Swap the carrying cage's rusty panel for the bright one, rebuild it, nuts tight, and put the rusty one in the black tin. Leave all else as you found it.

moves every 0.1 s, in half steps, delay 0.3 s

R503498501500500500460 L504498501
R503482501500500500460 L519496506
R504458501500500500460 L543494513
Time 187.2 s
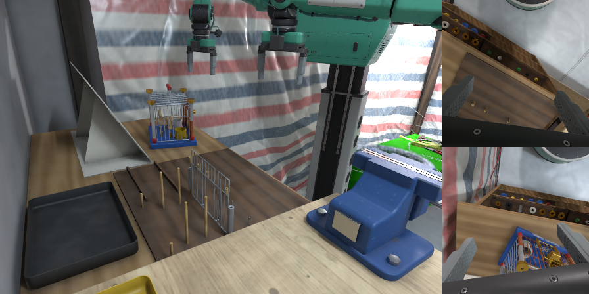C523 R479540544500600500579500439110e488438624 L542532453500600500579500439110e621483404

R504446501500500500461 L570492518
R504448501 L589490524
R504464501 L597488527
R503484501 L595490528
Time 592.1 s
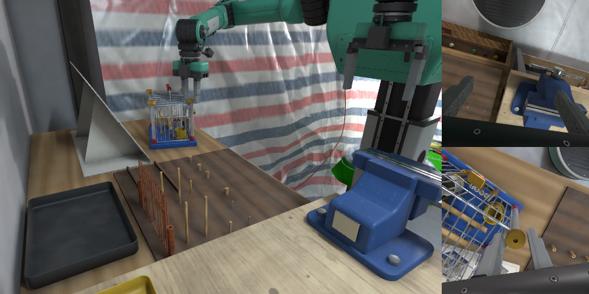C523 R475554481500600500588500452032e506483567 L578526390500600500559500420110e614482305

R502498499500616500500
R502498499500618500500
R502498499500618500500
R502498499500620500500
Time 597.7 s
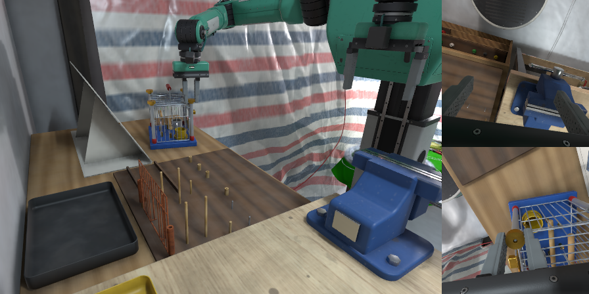C523 R475555481500600500401500484024e505483567 L578526390500600500559500420110e614482305

R502498499500616500500
R502498499500616500500
R502498499500614500500
R502498499500614500500
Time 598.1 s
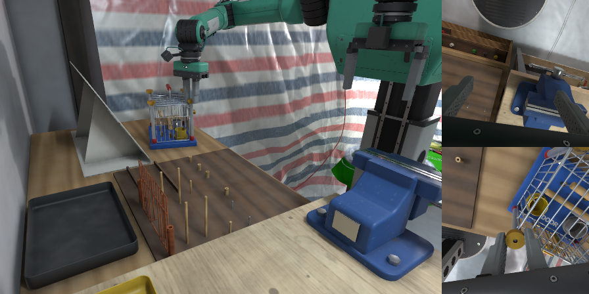C523 R475555481500600500424500565024e506483567 L578526390500600500559500420110e614482305

R502498499500616500500
R502498499500614500500
R502498499500614500500
R503498501500616500500e497498499
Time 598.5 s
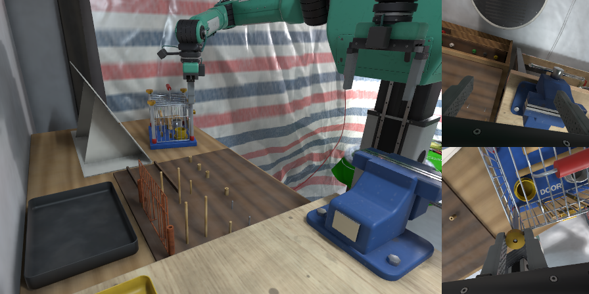C523 R475555481500600500502500600024e506484567 L578526390500600500559500420110e614482305

R503498501500610500500
R503498501500582500500
R504498499500556500500
R504498499500496500490
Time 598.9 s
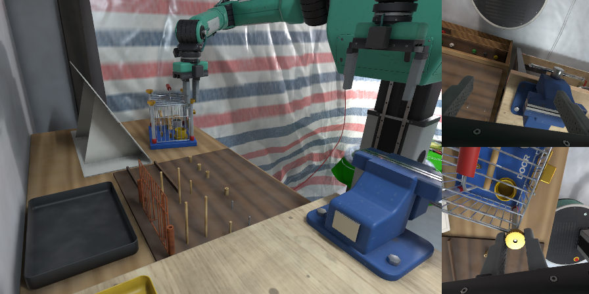C523 R475555481500600500578500563024e506484567 L578526390500600500559500420110e614482305

hold
hold
hold
hold
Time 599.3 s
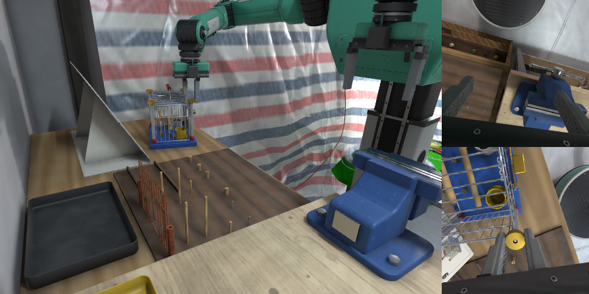C523 R475555481500600500595500532024e506484567 L578526390500600500559500420110e614482305

R503498501500498500511
hold
hold
hold
hold
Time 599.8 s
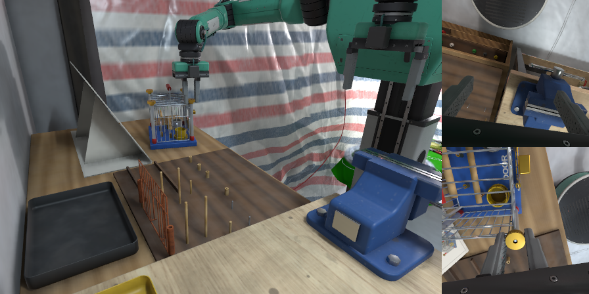C523 R475555481500600500593500536034e506484567 L578526390500600500559500420110e614482305

hold
R504472499
R502450495501496502500
R502448482500486500500
R503460465500472500490
R501476438500452500500
